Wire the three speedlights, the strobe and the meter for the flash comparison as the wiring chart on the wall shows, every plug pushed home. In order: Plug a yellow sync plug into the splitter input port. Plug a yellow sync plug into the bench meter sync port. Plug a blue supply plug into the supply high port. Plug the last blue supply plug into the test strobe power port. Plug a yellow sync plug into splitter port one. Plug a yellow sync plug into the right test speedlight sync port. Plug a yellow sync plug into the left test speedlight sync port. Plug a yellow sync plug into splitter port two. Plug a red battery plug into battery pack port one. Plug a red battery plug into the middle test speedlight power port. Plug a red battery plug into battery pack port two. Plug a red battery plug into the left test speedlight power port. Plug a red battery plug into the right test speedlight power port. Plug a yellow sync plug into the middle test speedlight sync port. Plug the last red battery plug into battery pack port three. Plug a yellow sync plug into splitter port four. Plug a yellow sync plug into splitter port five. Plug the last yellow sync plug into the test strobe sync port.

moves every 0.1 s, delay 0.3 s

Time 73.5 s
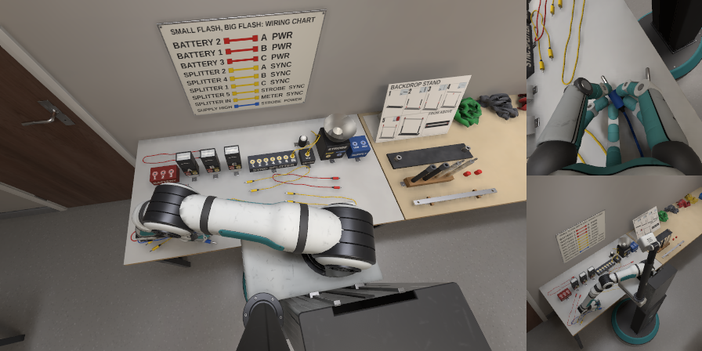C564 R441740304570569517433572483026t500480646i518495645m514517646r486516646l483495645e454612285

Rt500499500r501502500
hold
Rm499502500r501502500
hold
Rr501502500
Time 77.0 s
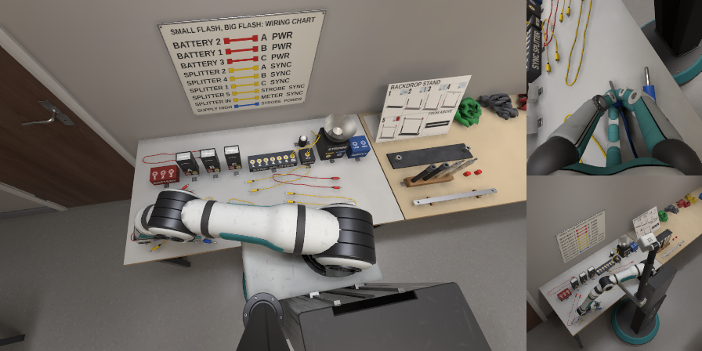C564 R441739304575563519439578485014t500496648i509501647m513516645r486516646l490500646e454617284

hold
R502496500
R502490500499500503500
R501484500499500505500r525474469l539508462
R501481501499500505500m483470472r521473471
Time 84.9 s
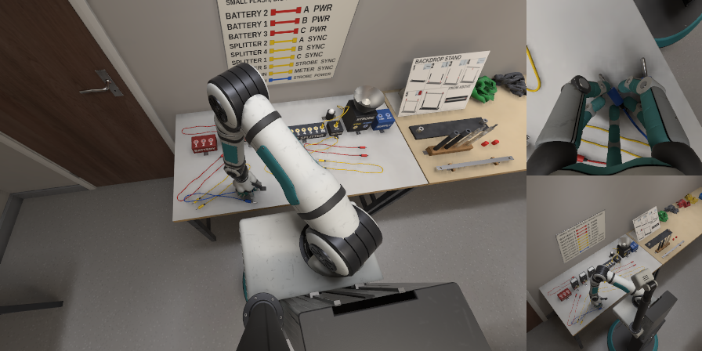C564 R484741350517599502402517487032t500477646i523492647m514520647r486519647l478493647e488580333

R507502499500500498500m500498500
R504501499501500490500
R500499498503500480500m499498499r501498499
R497498498504500474500
R495498498504500471500
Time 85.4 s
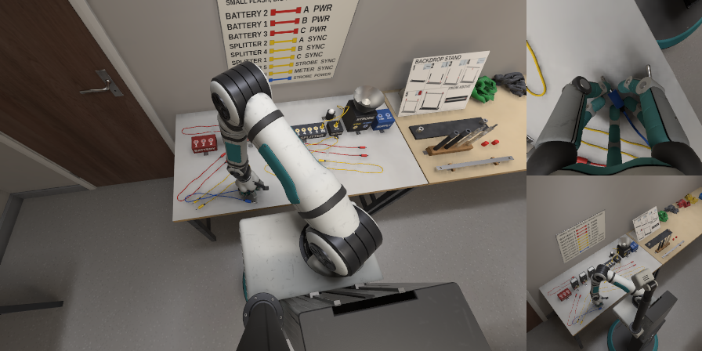C564 R487741351519598502403519488031t500477647i522492647m514519647r486520647l478493647e489580334

R495497498504500469500
R494497498504500469500
R494498498504500470500
R495499498504500473500
R498499498503499483500r500501501
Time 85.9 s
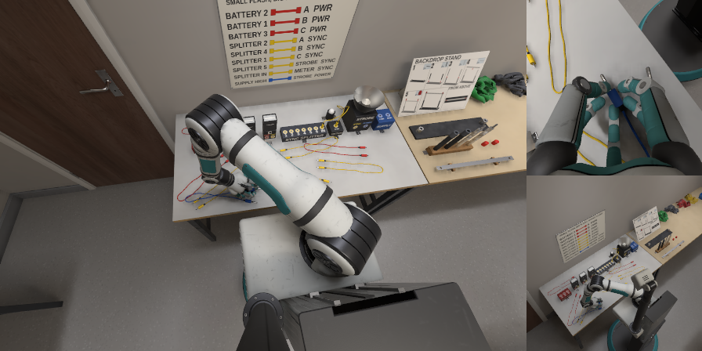C564 R486740351563578508423563490029t500477647i522492647m514518646r486518646l478493647e475593326

R501500498501499493500m499502501r500502501
R502500499500500498500
Rm500503502r501503501
Rm500504501
Rt500501500i499501500m499502501r501502501l501500500
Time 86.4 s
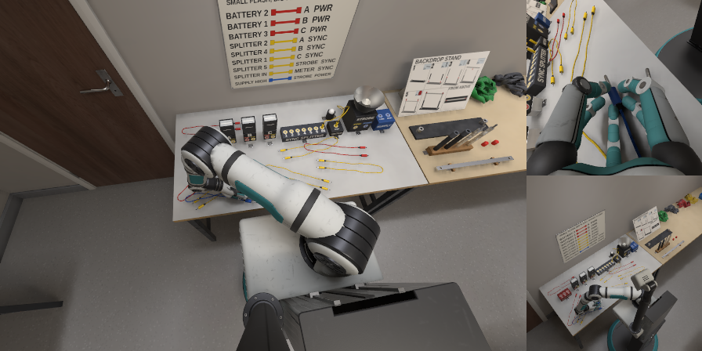C564 R485739351583554511446584493028t500477647i522492647m513516646r486517646l478493647e468612321

Rt500505500i496502500m497498500r503498500l504501500
Rt500508500i493503500m495495500r505495500l508502500
Rt500506500i490503500m497498500r501500500l510503500
Rt500506500i494502500m500501500l506502500
Rt500504499i495501499m499499499r502499499l505502499
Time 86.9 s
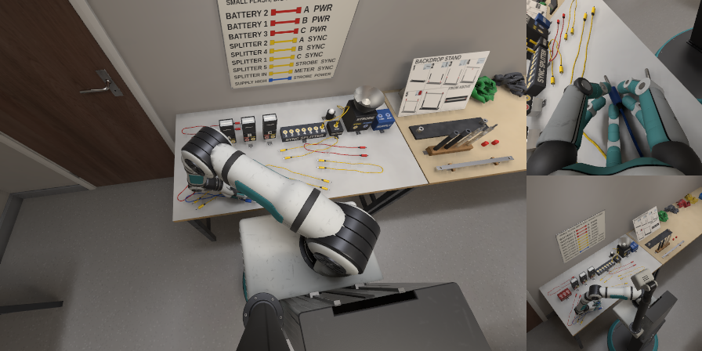C564 R484739351583554511446584493025t500480647i520494647m513516647r487516647l480493647e468612321

Rt500513492i482506488m487483488r513483489l518506488
Rt500523483i469510474m478470474r522471475l532510474
Rt500525481i466511469m477469469r523469470l534511469
Rt500520485i471510475m480473475r520474476l529510475
Rt500518488i473509478m481476478r518478479l527509477
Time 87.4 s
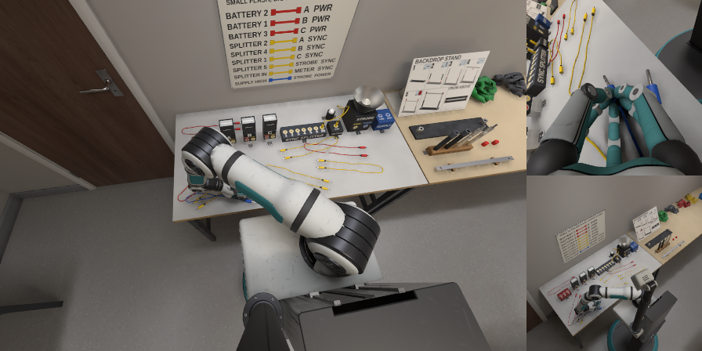C564 R485739351584554511447584493012t500489645i511496646m509512646r491512646l489496646e468612320

R502494499500500502500t500518487i472509477m481476477r518477478l528509477
R502487499500500505500t500519486i471510475m480475475r519476477l529510475
R501481500499500507500
R501481500499500507500t500520485i470510473m479474473r520475474l530510473
R501486499
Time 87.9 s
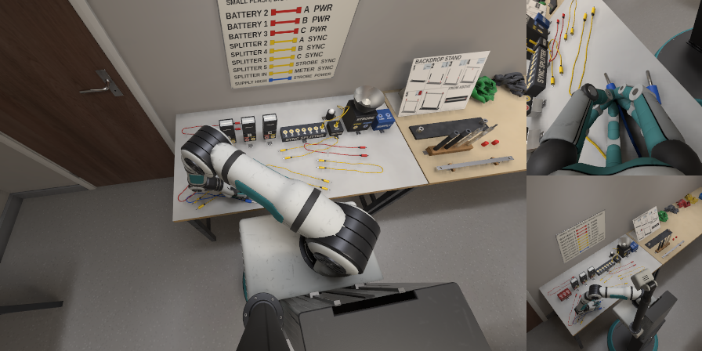C564 R485738350583555511445583493006t500491644i510496645m508510645r492509644l490497645e468611320

hold
hold
R501499500
hold
R501499499500500501500
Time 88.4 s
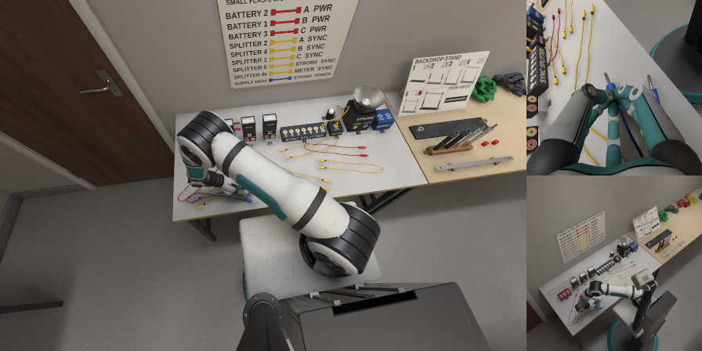C564 R485732350578562510439579492006t500491644i510496645m508509645r492509644l490497645e470599321

R500496499499499501500
R498487500498497500500
R493476500498494500500
R488463499496490501500
R485455499495487501500
R484451499495486500500
